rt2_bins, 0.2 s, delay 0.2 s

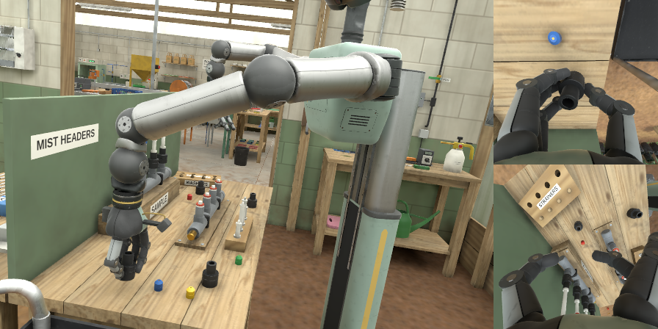R 436 -401 283, 0 0 -100, -78 62 0, 47, tips 0 -33 129, 23 103 129, 0 31 130, -23 103 129. L 629 358 59, 0 -1 -100, 35 94 -1, 30, tips 0 20 142, 23 -17 145, 0 -29 147, -23 -8 142. Base. Camera 512 1092 483, -16 -96 -22, -98 14 12

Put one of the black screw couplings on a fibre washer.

0 128 128 128 128 128 128 160 128 128 128 128 128 128 128 128 128 128 128 128 112 99 145 127 126 156 223 128 128 128 128 128 128 128 128 128 128 128 128 128 128 128
